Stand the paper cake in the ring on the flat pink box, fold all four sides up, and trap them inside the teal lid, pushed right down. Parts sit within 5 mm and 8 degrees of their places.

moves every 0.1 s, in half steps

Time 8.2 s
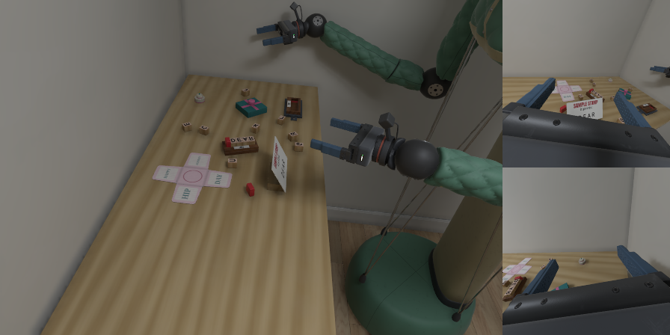C539 R512622600403519483482498598110e679644567 L546619436416507553554502584110e713620372

R502498502 L502498500
B500502500
L504496503 B501507501
B502513502
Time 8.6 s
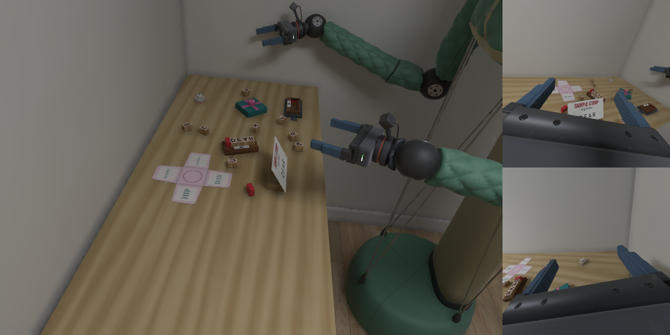C539 R512622599403519483482498598110e678644566 L546619435416507553553502585110e713620371

B502519503
R501496494 B503526504
B504532505
L501500494 B505536506
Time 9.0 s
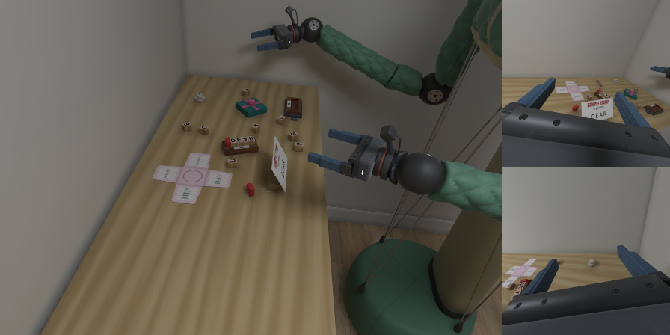C539 R507622586404519482481498598110e674644555 L543619423415507552552502585110e711620361

B505541507
B506547507
B506550507
B506553508
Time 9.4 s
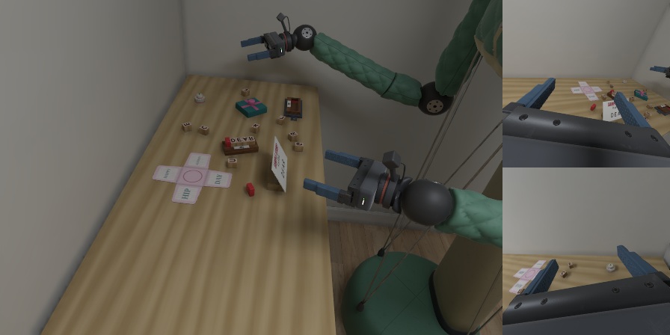C539 R497622560404519479479498598110e666644536 L536619397414507550550502586110e707620342

B507556509
B507557509
B507557509
B507559510
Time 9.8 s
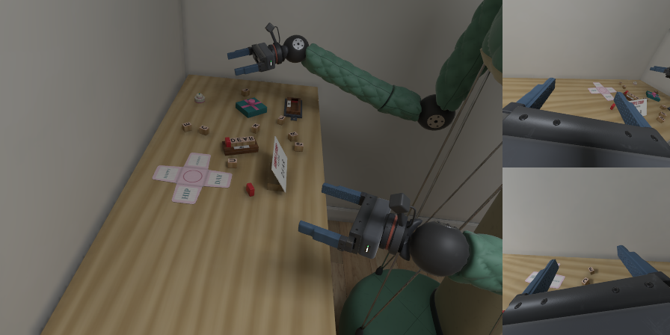C539 R486622530405519477476498597110e656644511 L531619369412507548548502588110e702620319

B507556509
B507555508
B507554508
B506551508
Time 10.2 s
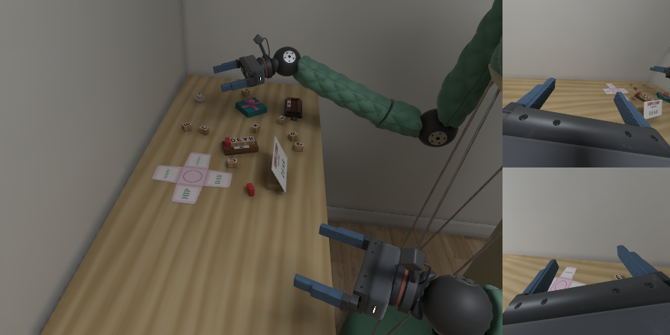C539 R477622502405519474474498596110e648644487 L526619342411507545546502589110e699620296

B505546508
B505541507
B505536506
B504531505
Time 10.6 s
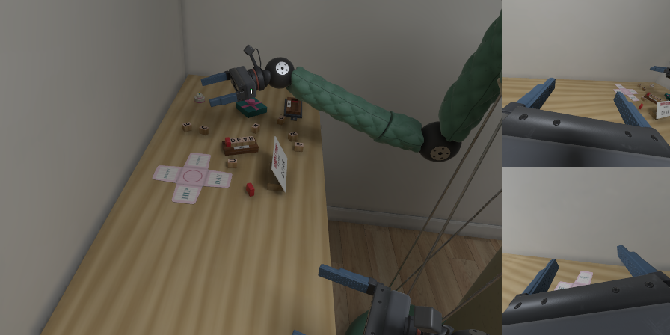C539 R471622481406519472472498596110e641644469 L523620321410507544544502590110e697620279

B503525504
B502520503
B502513501
hold
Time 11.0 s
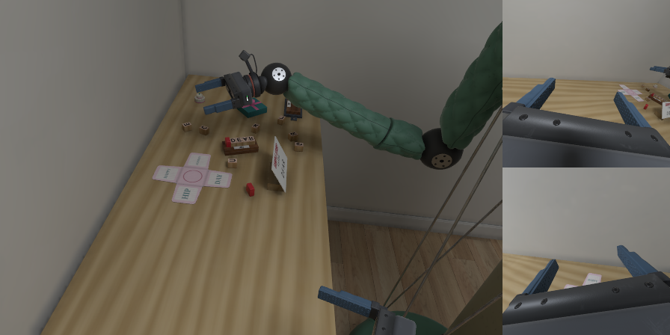C539 R469622472406519472471498596110e639644460 L522620313410507543543502590110e696620271

hold
hold
hold
hold
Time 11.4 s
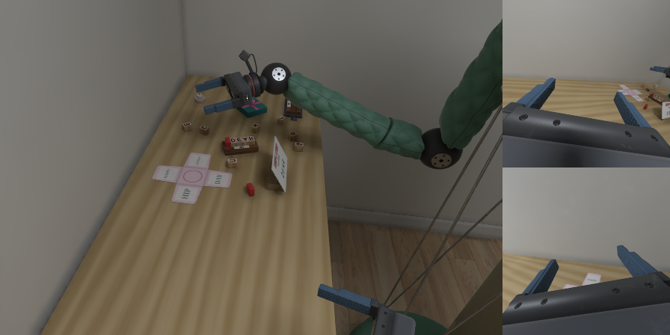C539 R469622473406519472471498596110e638644460 L522619314410507543543502590110e695620270

hold
R499504504512498502460 L499500506496504501460
R496510512528494502460 L495502517491506503460
R491518521544490505460 L489504531485510506460
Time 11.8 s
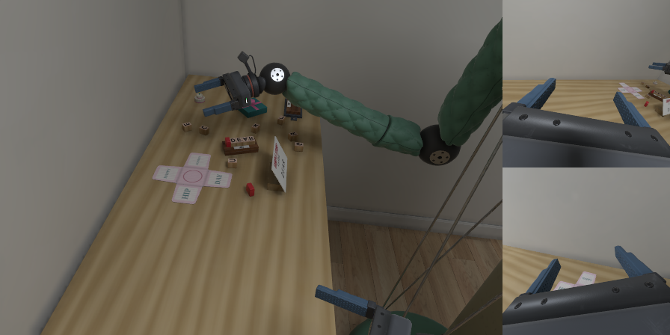C539 R468624474407522472468484593091e638644464 L520620316411508546546506588097e694620268

R487524528556488507460 L483506542478516509460
R487526528560486507480 L481510546474518508460
R488526526562484508500e491476596 L478514549472520510460
R488524526562484506500e489472595 L478514551472522510460
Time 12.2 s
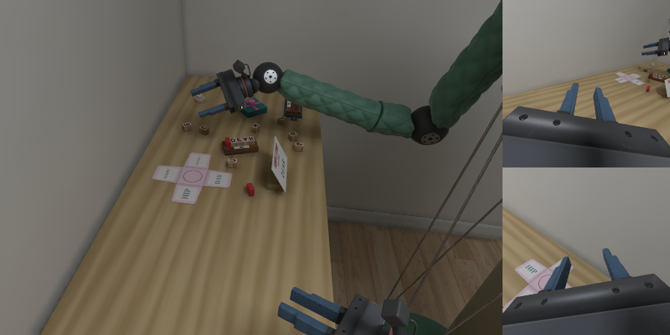C539 R464630480408530474461443572060e638640483 L515623326418512556557527578019e683620260

R490524527562484506500e488468591 L480514552472522510471
R492522527560482505500 L480514550472522510500
R491522529560480503500 L480514552470522510500
R491520531560480503500 L478514549470522510500
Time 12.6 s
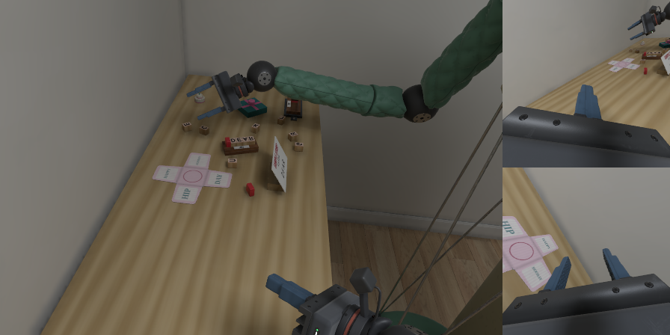C539 R461636486411539477456416532060e636633503 L510627338427519565565547559000e669621253

R493524531560478503500 L478514549470522510500
R493522531558476503500 L478514549470522510500
R493520533561476501500e473446583 L478514551470522510500
R493520533561476501500 L478516547472522510500
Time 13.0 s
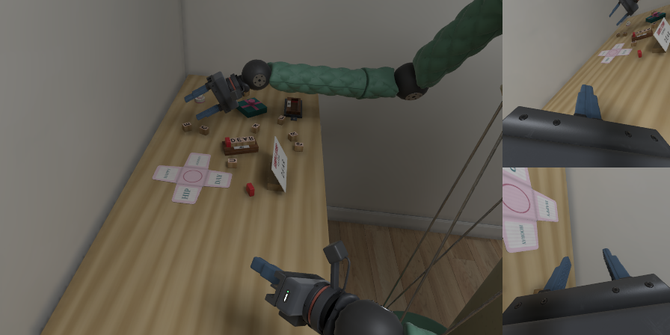C539 R459641493413547482456412483060e632623520 L505631349436529571569563536000e653622251

R495518534559474501500 L478516547472522510500
R495518532557472499500 L478514547470522510500
R497518534557472499500 L479514545470522510500
R496516536559470499500 L479516545470522510500
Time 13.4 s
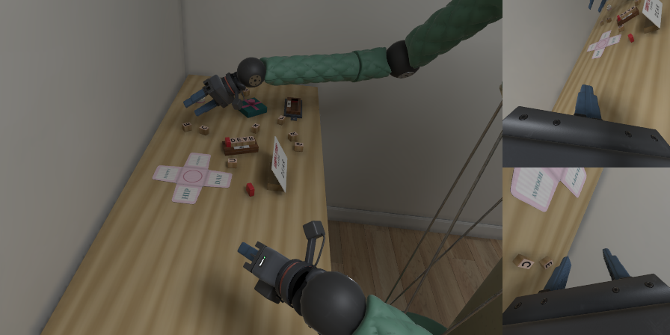C539 R458646500417553486463426444060e627610535 L500635358445539573568572513000e637622250

R496518536557470497500 L478516547470522510500
R496514536555470496500 L479514545472522510500
R498516536556468494500 L479514545472522510500
R500514536556466494500 L477516545470522510500
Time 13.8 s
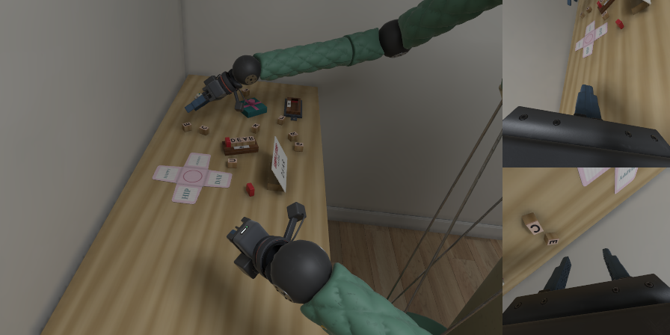C539 R456651509422561492482464408060e621598546 L494639370454553571561577481000e621622253

R500512538556464494500e458436538 L477516543470522510500
R500512538554466492500e457440532 L479514541472520510500
R500510538554464492500 L477516543472522510500
R502512537550464490500 L477514543472522510500
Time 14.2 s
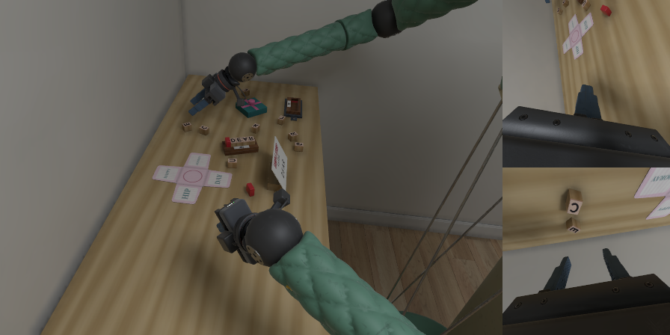C539 R456654517426567497504500400060e614585554 L489643379460563566551575459000e605622258

R502510541552462490500 L475514543470522510500
R504510541552462488500 L477514543470522510500
R504508541551462488500 L477514541470520510500
R504506539549460487500 L477514541472520510500
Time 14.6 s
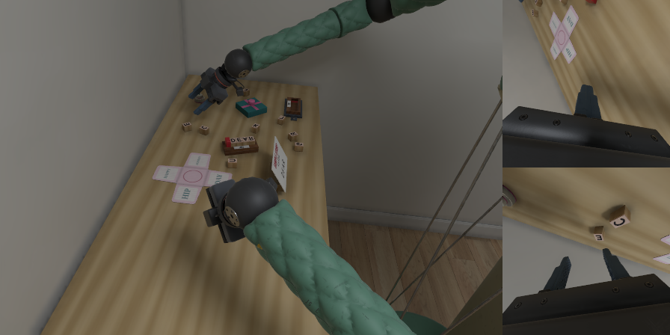C539 R456658528432574505537539416060e609574558 L483647390465576555535565433000e589620266

R506506541547460485500 L476514539472522510500
R506506541547458483500 L475514541470522512500
R506506541547458485500 L475512541472522510500
R507504544545458483500 L475512541472520510500
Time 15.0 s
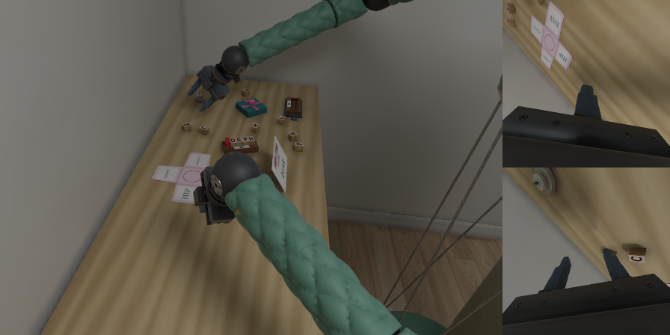C539 R457660538439578512565558451060e604566561 L477651400467584543517551415000e575618275

R509502544544458480500 L476510537474518510500
R509502544544456480500 L483508530479516507500
R511502544544456478500 L486506522483514505500
R512500542542456478500 L492504513489508504500
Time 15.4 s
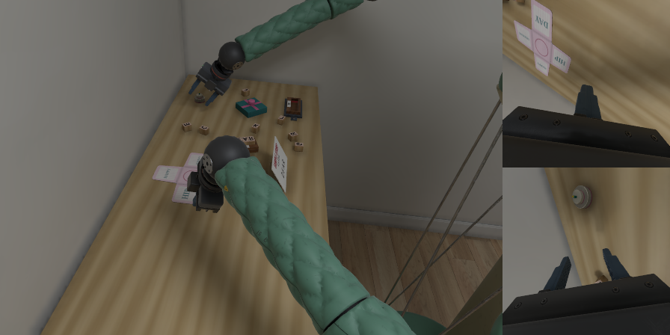C539 R459662548447583519583555495060e600559562 L473654406467588534505537407000e565615283

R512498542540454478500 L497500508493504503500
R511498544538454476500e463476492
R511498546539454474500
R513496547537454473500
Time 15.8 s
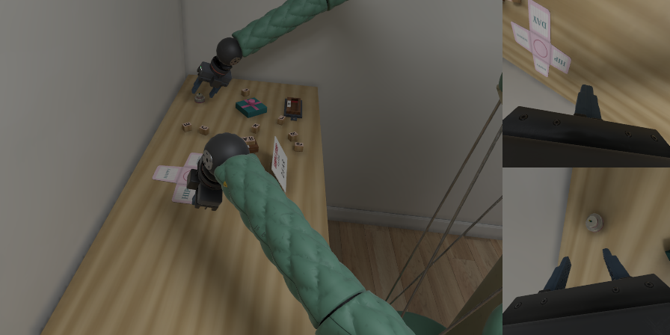C539 R461662558455585526586534539060e596552563 L472654407467589532504535407000e563615285

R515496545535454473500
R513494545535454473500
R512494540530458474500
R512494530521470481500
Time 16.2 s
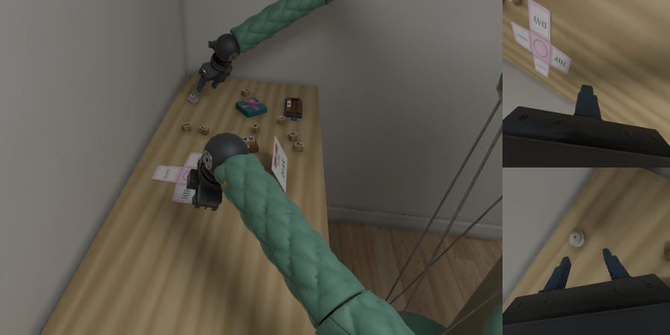C539 R463662568462587533572505569060e593548563 L472654407467589532504535407000e563615285

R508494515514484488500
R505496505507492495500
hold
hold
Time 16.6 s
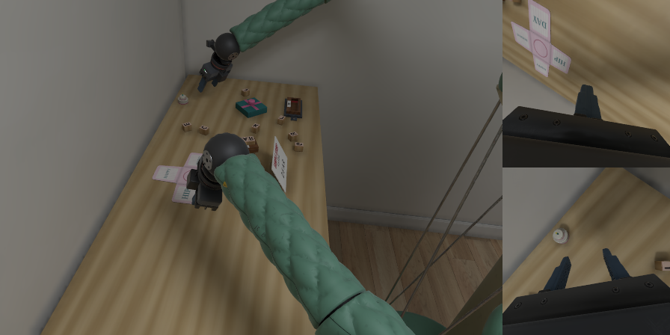C539 R464662570463587534568500573060e592547563 L472654407467589532504536407000e563615285

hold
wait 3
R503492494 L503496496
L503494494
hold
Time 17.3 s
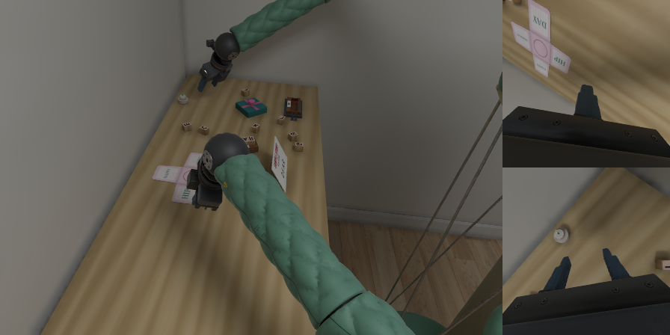C539 R464661569463587534568500573060e592546563 L472654407467589532504536407000e563615285

hold
R500496498500498500500
R486500496502488500500
R468506495502478502500
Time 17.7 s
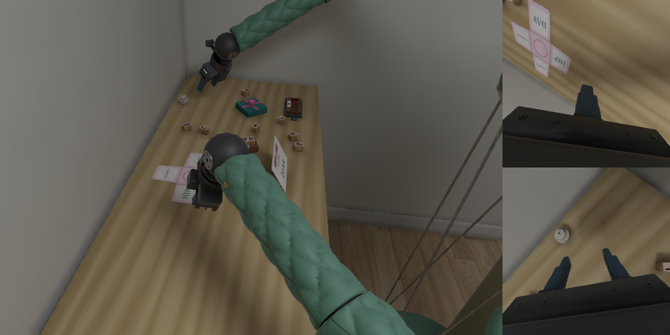C539 R462662569462586533565500576060e592547563 L472654407467589532504536407000e563615285

R454508495502468502500
R448510496502464502500
R446514496502464502500e444520459
R446520496501464504500e439526450 Le489494508
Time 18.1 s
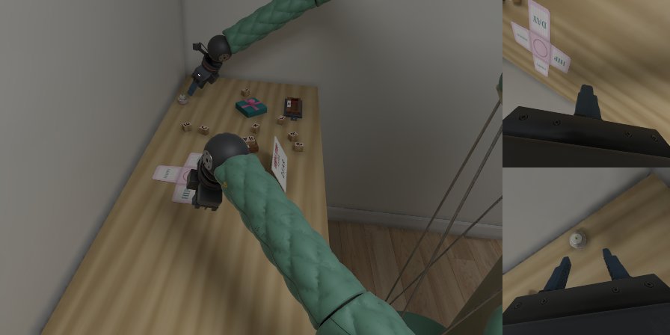C539 R451666569454586523544500590060e584549558 L472654407467589532504536407000e563615285

R451532501501476504500
R465544507502490502500
R475540504
R488526502
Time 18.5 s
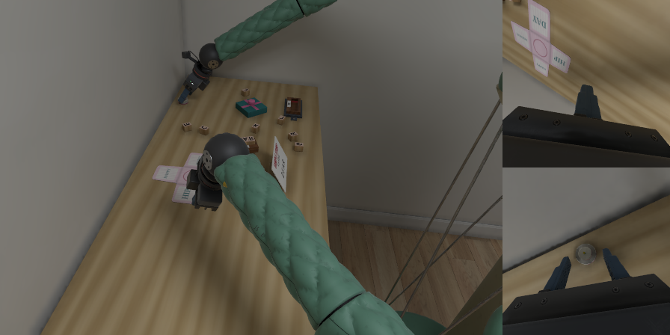C539 R441675570450585517533500594060e575556549 L472654407467589532504536407000e563614284

R498510500500500500500
hold
hold
hold
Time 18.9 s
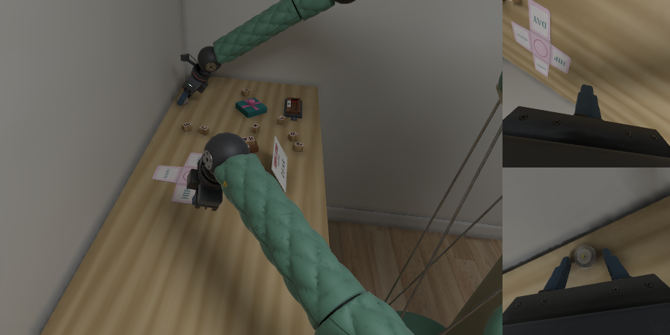C539 R441677571450585517533500595060e574558547 L472654407467589532504536407000e563614284

R503494496
hold
hold
hold
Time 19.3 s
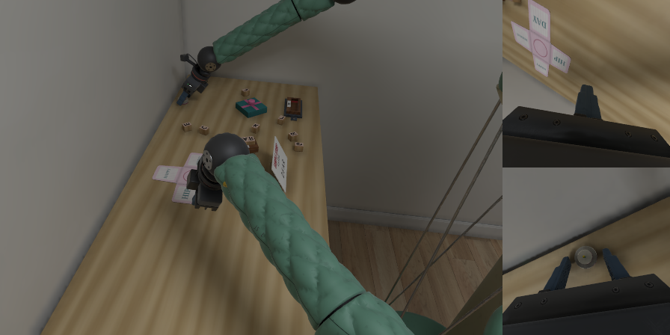C539 R440677571450585517533500594060e574558547 L472654407467589532504536407000e563614284

R505494497500500500477
hold
hold
hold
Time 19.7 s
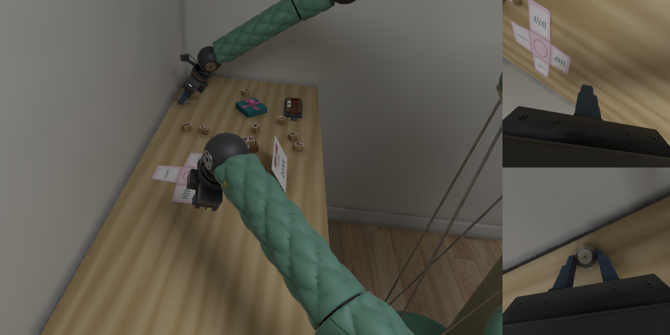C539 R440677571450585517533500595039e574558547 L472654407467589532504536407000e563614284

R505490495
R505470493
R506450485
R511448457
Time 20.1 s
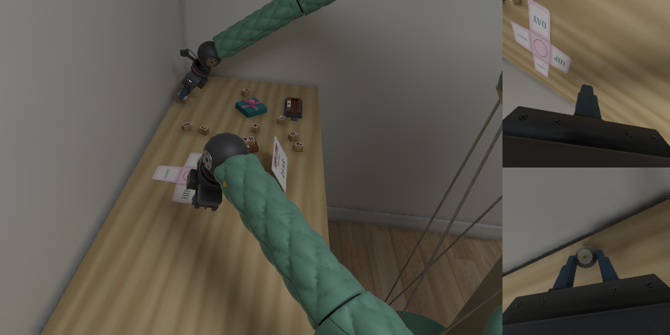C539 R441670569450585517533500594039e576555550 L472654407467589532504536407000e563614284

R517456428500498500500
R521470406
R524482400500498500500e492496497
R523488392500496500500
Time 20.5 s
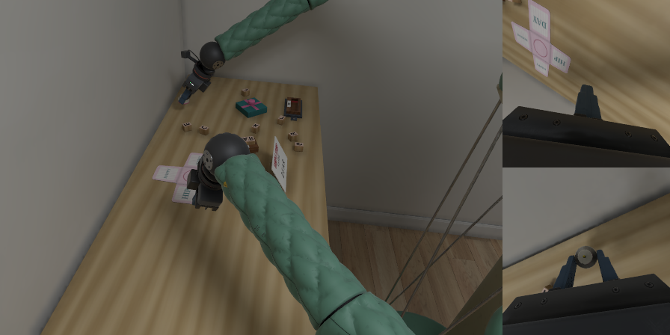C539 R445665549449585516531500595039e580550554 L472654406467589532504536407000e563614284

R522488398
R527490395500496498500
R526490397
R524492398500498500500
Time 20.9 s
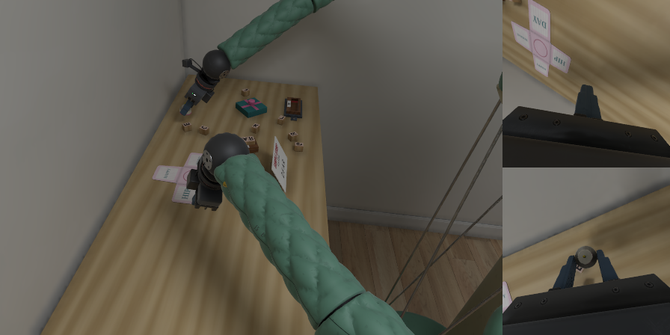C539 R450663526450585516529500596039e580550555 L472654407467589532504536407000e563614284

R522494396500496500500
R523496394
R522498396500498500500e472516473
R524500396500496500500
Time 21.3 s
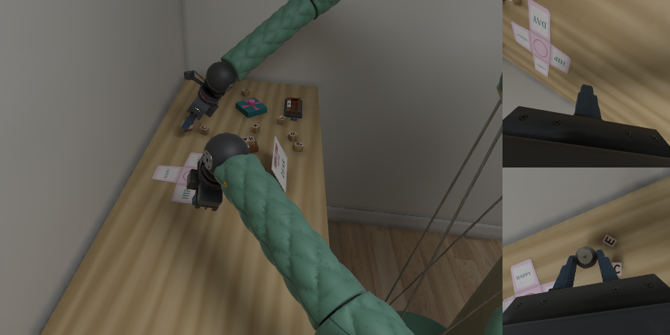C539 R454663503449585515527500596039e578553552 L472654407467589532504536407000e563614284

R524500396
R522502396500498500500
R522504398500498500500
R524506396500496500500
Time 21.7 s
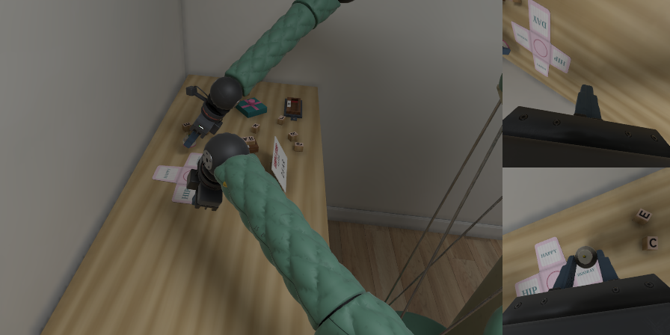C539 R459665481449585514525500597039e573558547 L472654407467589532504536407000e563614284

R524506396
R524506396500498500500
R521510406500496500500e463526452
R513520439
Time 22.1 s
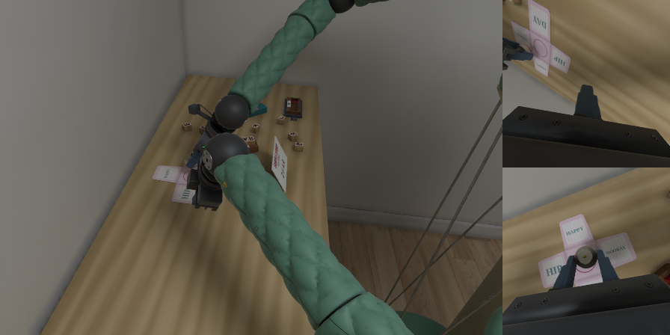C539 R463667460448585512522500597039e568563539 L472654407467589532504536407000e563614285

R509528471
R505518491
R502502498
hold
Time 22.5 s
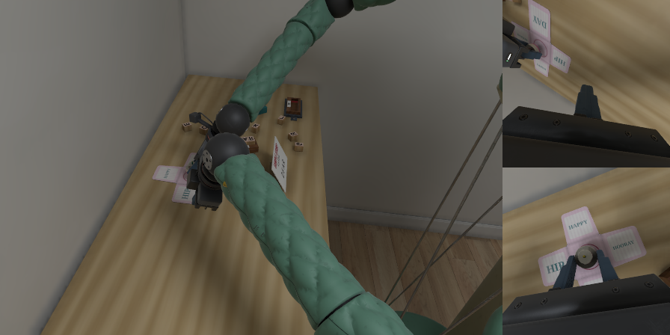C539 R463671459448585512523500597039e567566536 L472654407467589532504536407000e563614285

hold
hold
R500508498
R500518500
R502518500
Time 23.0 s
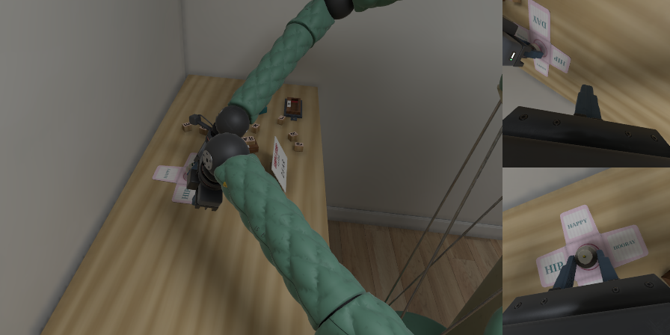C539 R463673459448585512522500597039e566567535 L472654406467589532504536407000e563614285

R502514500
R502510498
R502506498
hold
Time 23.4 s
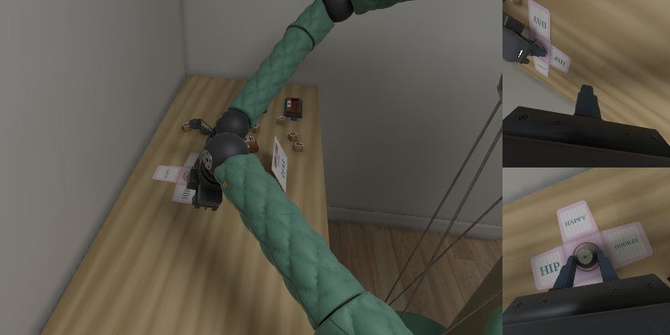C539 R463676459448585512522500597039e567569535 L472654407467589532504536407000e563614285

hold
R502498498500500500521
hold
hold
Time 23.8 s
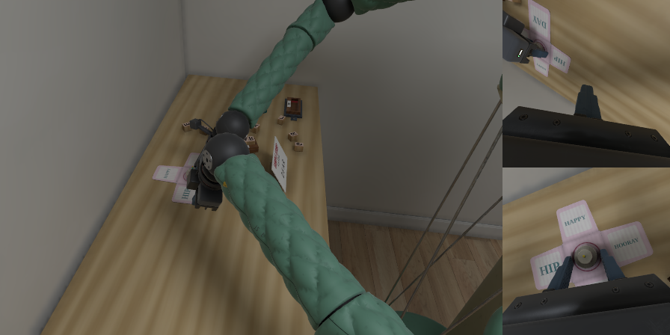C539 R463677459448585512522500597060e567569535 L472654407467589532504536407000e563614285

hold
hold
hold
R503484496 L503500509502498498500
R507464497 L502506525507492497500
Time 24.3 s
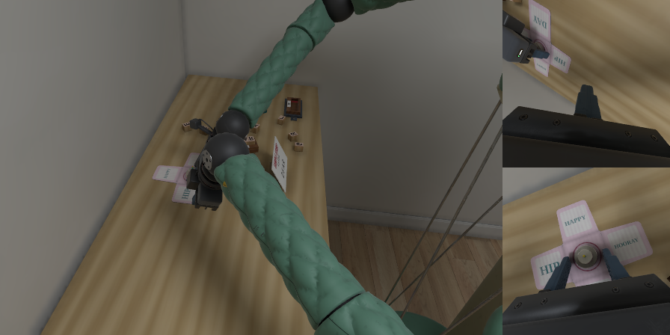C539 R464676459448585512522500597060e567568535 L472654407467589533505536407000e563614285

R513448510499500494500 L503514545511484494500
R515440533497498483500 L502518565515478492500
R518442553496494473500 L500522575518474491500
R518448566495492467500 L504524576518474491500e509528582
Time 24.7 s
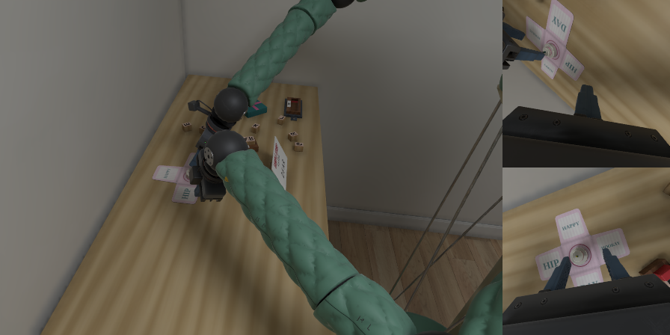C539 R466664465458590509520499598060e569558542 L472659421467587537521545413000e566620299

R518452570493492465500 L503524573518474491500e510524580
R517452571494494463500 L501522573520474491500e515524583
R518452568494494463500 L501522571518474491500e517522586
R516452567495492465500 L501520569517476493500e515516583
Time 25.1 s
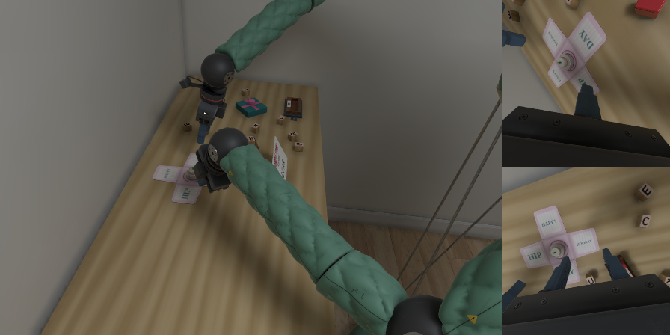C539 R470655481483598503515499599060e571547549 L472664437466584542541553426000e570626315

R515456559494492471500 L503518561515480494500e513512573
R512468542497496479500 L502512539511486496500
R509482522498498488500 L501504518507492497500
R503488507
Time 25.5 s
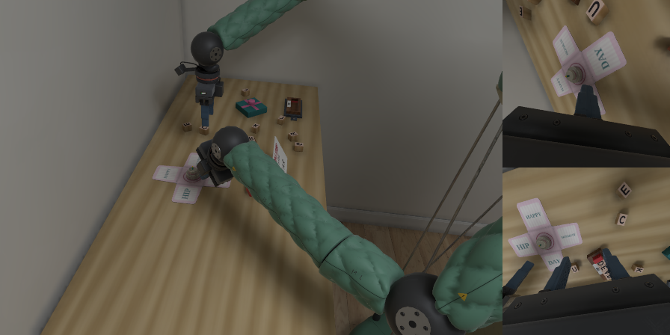C539 R472648491499600499511501599060e572542552 L472668447465582545551557436000e573629325

R502494498500500498500
L502496498
R502498498
hold
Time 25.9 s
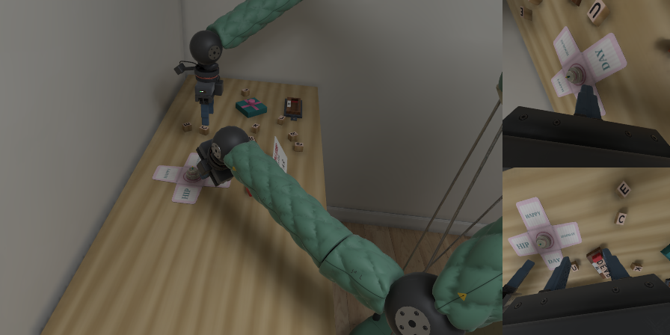C539 R472648491500600499511501599060e572542552 L472668447465582545551557436000e573629325

hold
hold
hold
R501496496502500500460 L495508503
